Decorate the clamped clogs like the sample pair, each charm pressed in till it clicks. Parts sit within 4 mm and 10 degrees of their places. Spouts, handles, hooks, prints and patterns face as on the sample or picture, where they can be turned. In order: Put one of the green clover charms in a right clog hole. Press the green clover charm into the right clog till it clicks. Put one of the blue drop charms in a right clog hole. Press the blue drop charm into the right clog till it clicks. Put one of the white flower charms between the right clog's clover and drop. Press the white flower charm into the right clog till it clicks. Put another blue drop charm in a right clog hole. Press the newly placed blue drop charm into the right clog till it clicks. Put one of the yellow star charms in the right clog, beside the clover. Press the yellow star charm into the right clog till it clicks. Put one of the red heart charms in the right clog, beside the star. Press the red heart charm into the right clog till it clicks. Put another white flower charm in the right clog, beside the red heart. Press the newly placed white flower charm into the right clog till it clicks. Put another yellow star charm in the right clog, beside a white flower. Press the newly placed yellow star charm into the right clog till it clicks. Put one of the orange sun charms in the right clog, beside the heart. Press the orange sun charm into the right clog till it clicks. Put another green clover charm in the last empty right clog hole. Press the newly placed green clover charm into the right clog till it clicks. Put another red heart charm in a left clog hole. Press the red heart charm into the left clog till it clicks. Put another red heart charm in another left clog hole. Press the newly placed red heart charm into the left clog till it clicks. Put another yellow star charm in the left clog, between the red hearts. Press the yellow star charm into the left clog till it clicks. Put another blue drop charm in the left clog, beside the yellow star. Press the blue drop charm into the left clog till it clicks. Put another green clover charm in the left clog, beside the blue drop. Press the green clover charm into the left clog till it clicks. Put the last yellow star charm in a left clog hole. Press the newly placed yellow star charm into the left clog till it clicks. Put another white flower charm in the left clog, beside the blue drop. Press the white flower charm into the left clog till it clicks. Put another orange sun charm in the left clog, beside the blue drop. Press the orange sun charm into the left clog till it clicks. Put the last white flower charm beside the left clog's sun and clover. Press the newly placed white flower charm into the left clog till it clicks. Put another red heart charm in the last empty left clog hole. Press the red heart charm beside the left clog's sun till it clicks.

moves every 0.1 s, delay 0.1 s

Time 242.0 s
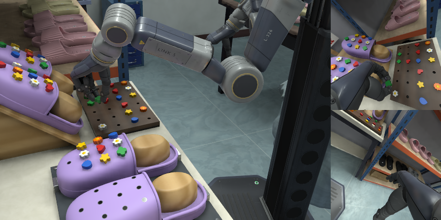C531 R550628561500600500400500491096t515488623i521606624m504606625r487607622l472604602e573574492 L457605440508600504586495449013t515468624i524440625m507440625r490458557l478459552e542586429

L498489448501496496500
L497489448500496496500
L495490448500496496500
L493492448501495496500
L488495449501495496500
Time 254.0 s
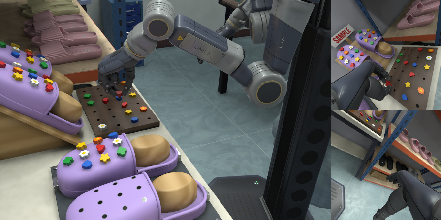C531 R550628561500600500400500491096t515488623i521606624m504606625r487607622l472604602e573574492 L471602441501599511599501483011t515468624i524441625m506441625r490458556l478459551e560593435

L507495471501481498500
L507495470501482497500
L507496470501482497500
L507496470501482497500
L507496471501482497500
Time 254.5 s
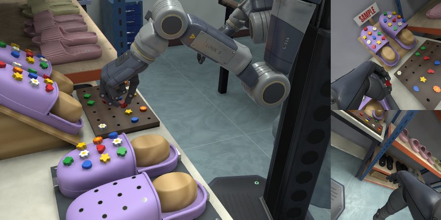C531 R549628561500600500400500491096t515488623i521606624m504606625r487607622l472604602e573574492 L474600425502599514598496518011t515468624i524441625m506441625r490458556l478459551e560593435

L507496471501482497500
L507497470501482497500
L507497470501482497500
L507497471500482497500
L507497470500482496500
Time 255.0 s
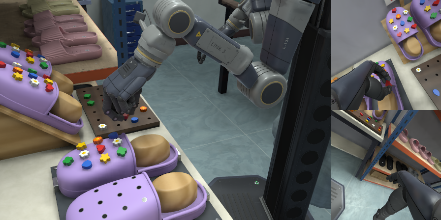C531 R550628561500600500400500491096t515488623i521606624m504606625r487607622l472604602e573574492 L477598410502599517587490548011t515468624i524441625m506441625r490458556l478459551e557592434

L507497470501482496500
L507498471501482497500
L507498470501481497500
L508498470501482496500
L507498470501482496500
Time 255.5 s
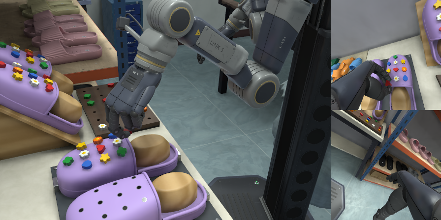C531 R549628561500600500400500491096t515488623i521606624m504606625r487607622l472604602e573574492 L481597391502598520562483577011t515468624i524441625m506441625r490458556l478459551e550589430

L507499470501482496500
L507499471500482496500
L508499471500482495500
L508499470501482495500
L507499470501482496500
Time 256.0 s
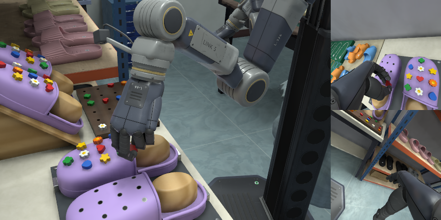C531 R549628561500600500400500491096t515488623i521606624m504606625r487607622l472604602e573574492 L484597376503597523534478592011t515468624i524441625m506441625r490458556l478459551e544586426

L507499471501482496500e488490484
L507500471501482495500
L507501471500482495500
L507505475500483495500m500503499r500499499l500499499
L506510483501483495500
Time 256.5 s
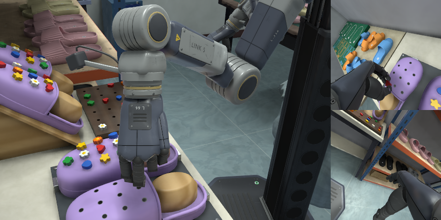C531 R549628561500600500400500491096t515488623i521606624m504606625r487607622l472604602e573574492 L488598358503597526495474596011t515468624i524441625m506441625r490458556l478459551e535579416

L504512492501485496500
L502509499500489497500
L501505502499494498500
hold
L501500502
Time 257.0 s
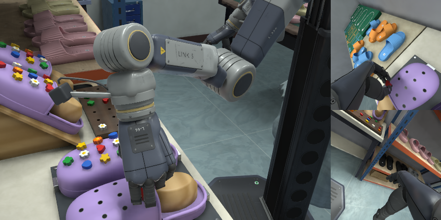C531 R549628561500600500400500491096t515488623i521606624m504606625r487607622l472604602e573574492 L489603355503596528473474593012t515467624i524441626m506441625r490457556l478458551e533577415

hold
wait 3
L501499502
hold
hold
hold
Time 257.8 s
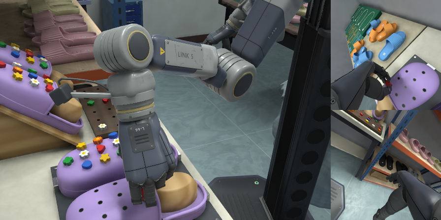C531 R550628561500600500400500491096t515488623i521606624m504606625r487607622l472604602e573574492 L489603355503596527474474593012t515467624i524441626m506441625r490457556l478458551e533577416

L501502502500501501500t500493498i500504499
L502505502500502501500t500494498m500502499
L502506503t500495499i500503499r500500501l501501501
L501505503
L501504502t500496499i499502499r500500502l501501502
L501503502t500496499r500500501
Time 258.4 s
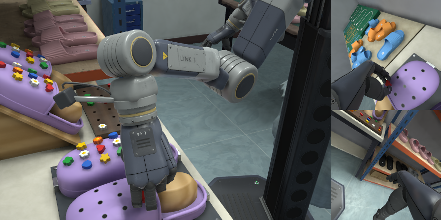C531 R550628561500600500400500491096t515488623i521606624m504606625r487607622l472604602e573574492 L490606356503596527475474593012t515468624i524441625m506441625r490458556l478458551e535579417

L501502502t500499500i500501500m500501500r500500499l500499500
L501501502t500501500i500499500m500499500l500499499
Lt500502500i500498500m500498500
L500498501t500503500i500496500m500496500
Lt500504500i500496500m500495500
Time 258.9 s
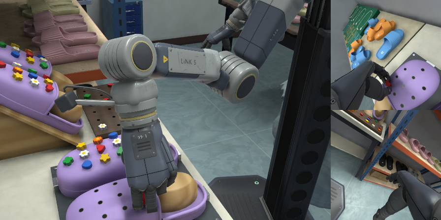C531 R550628561500600500400500491096t515488623i521606624m504606625r487607622l472604602e573574492 L490607356503596527475474593015t515470624i524439625m506439625r490458556l478458551e535579417

Lt500502500
Li500496500m500497500r500501504l500501501
Ll501503503
L501498500r500503505l500501503
L501492497498501500500r500501505l501501505
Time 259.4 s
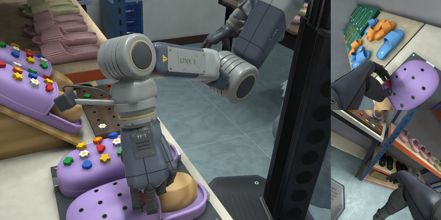C531 R549628561500600500400500491096t515488623i521606624m504606625r487607622l472604602e573574492 L490607356503596527475474593023t515472624i524434625m506434625r490459559l478459552e535579417

L502487494496501499500t500504500i499497500m500496500r500500504l500501504
L504491489495501499500r500499503l500501504
L507499486495500499500m500497500r500500502l500501502
L506507492i500499500r500500502l500500502
L503512500499500500500l501500501
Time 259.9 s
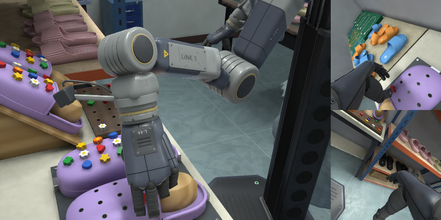C531 R549628561500600500400500491096t515488623i521606624m504606625r487607622l472604602e573574492 L491604351505598521476481595030t514476624i523431626m506430625r490460565l478461558e535579416

L501518506
L501523509
L503524508t502501501
L503524506
Lt502506503
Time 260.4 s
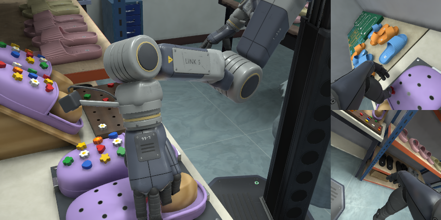C531 R550629562499600500400499491096t515488623i521606624m504606625r487607622l472604602e573574492 L491606352502598519476482595026t514472622i524430626m506430625r490460566l479461559e537580417

Lt502507503
L503520503t502508504
L502504499t503508504
L501487496500501497500t502505503i500502500m500502500
L497478504498505499500t500499500i500504500m500503500
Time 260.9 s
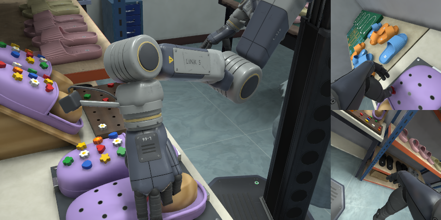C531 R550629561500600500400500491096t515488623i521606624m504606625r487607622l472604602e573575492 L492606351504598522476480595030t516476625i524430626m506430625r490460566l479461559e535579416

L496476518497508502500t499497499i500502500m500502500
L495484537497510503500
L493493550497510502500
L491499555498510502500
L490502555498510502500
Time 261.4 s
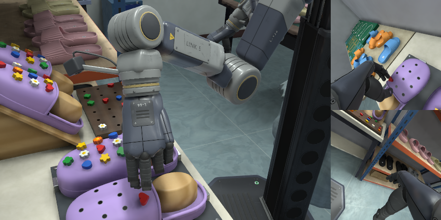C531 R550628561500600500400500491096t515488623i521606624m504606625r487607622l472604602e573574492 L488598364504599517491484598027t515474625i524433626m506433625r490460566l479461559e538583422

L491503554499511502500
L491503554499511502500
L491503554498510502500
L492504554498510502500
L492505554499510502500
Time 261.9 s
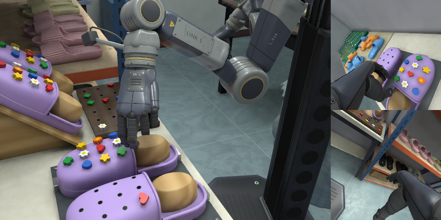C531 R550628561500600500400500491096t515488623i521606624m504606625r487607622l472604602e573574492 L482600397503599511513489598027t515474625i524433626m506433625r490460566l479461559e549589435

L491505554499510501500
L490505554499510501500
L491507554498511502500
L492507554498511502500
L491507553499510501500
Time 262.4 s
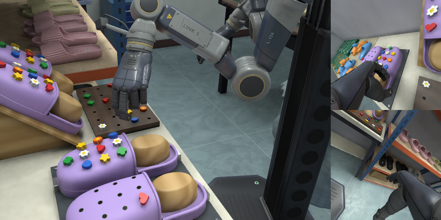C531 R549628561500600500400500491096t515488623i521606624m504606625r487607622l472604602e573574492 L478603424502600508531492595027t515474625i524433626m506433625r490460566l479461559e552590439

L491508553499510501500
L491510553498510501500
L491511553498510501500
L492513551498511501500
L493518542498511501500
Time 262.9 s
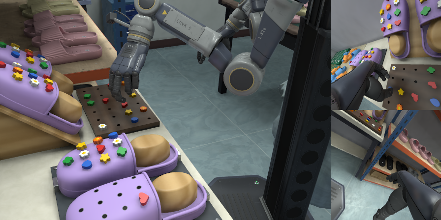C531 R549628561500600500400500491096t515488623i521606624m504606625r487607622l472604602e573574492 L472608453501600503548497587027t515474625i524433626m506433625r490460566l479461559e549589445

L496522531499510501500
L498519517500508501500
L500514505500505501500
L501508500
hold
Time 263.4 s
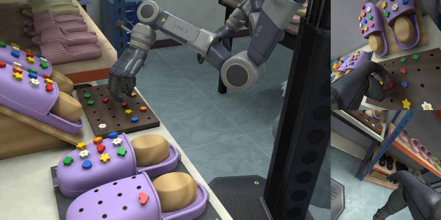C531 R549628561500600500400500491096t515488623i521606624m504606625r487607622l472604602e573574492 L470618468500600500562500578027t515474625i524433626m506433625r490460566l479461559e550589447

hold
hold
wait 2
L501499498
hold
hold
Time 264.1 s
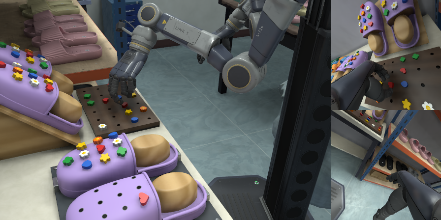C531 R549628561500600500400500491096t515488623i521606624m504606625r487607622l472604602e573574492 L470619467500600500562500578027t515474625i524433626m506433625r490460566l479461559e550589447

hold
L501506500
L501512500t500495500i500505500m500504500
L501511500t500494500m500505500
L501507500t500494500i500506500m500505500
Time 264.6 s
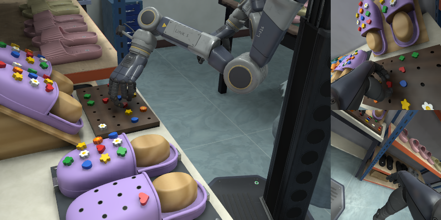C531 R549628561500600500400500491096t515488623i521606624m504606625r487607622l472604602e573574492 L470622467500600500562500578023t515472625i524435626m506434625r490460566l479461559e551590446

Lt500494500i500506500m500505500
Lt500499500i500506500m500501500
Lt500497499i500502499m500501499
Lt500493498i500501499m500503498r500500499
Lt500489497i499502499m500505498r500500497l500500497
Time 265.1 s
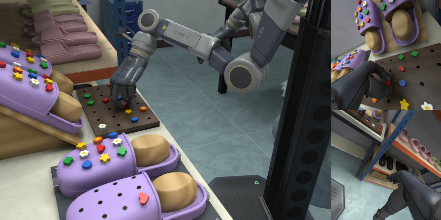C531 R549628561500600500400500491096t515488623i521606624m504606625r487607622l472604602e573574492 L470623467500600501562500578015t515469625i524441625m506437625r490460566l479461559e551590446

Lt500490497
Lt500492498r500500497
L501499499r500500497l501499498
L501496499i500503499l501499498
L501491500r500500497l500499498
